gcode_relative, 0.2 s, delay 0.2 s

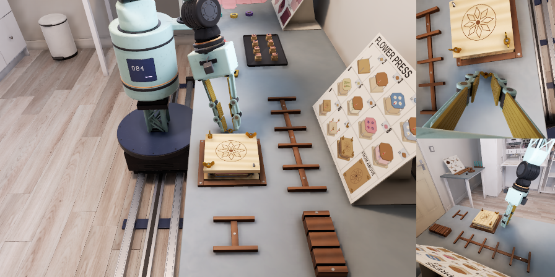R 663 388 36, 25 22 -94, -24 -93 -28, 31. Base. Camera 1473 364 674, -75 -4 -65, -2 100 -4

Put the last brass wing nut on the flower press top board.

G91 G1 X-0.5 Y1.8 Z-2.7 A-6.2 B-3.1 C4.3 S24.6
